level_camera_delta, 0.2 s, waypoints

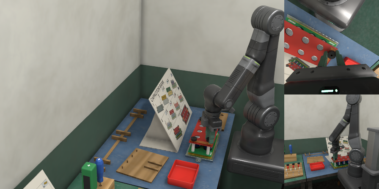R 321 878 1371, 0 100 0, 26 0 -97, 26. Base. Camera 1766, 1 43 90, 100 -2 0

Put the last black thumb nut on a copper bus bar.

R500509500500500500474 B500500500
